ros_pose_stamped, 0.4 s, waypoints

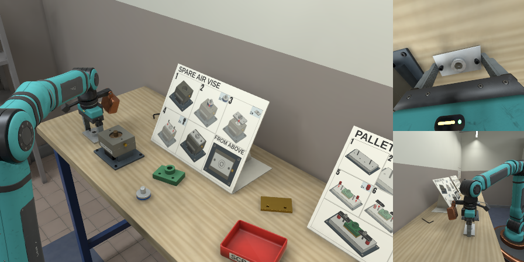R 569 426 894, 0 0 -100, 10 100 0, 99. Camera -73 -764 1678, 61 60 -52, 69 -72 -3
pose: {position: {x: 0.5694, y: 0.4257, z: 0.8937}, orientation: {x: -0.048, y: -0.999, z: 0.000, w: 0.001}}
gripper: {position: 0.0993}

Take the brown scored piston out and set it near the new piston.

pose: {position: {x: 0.5697, y: 0.4248, z: 0.8965}, orientation: {x: -0.048, y: -0.999, z: 0.001, w: 0.000}}
gripper: {position: 0.1100}
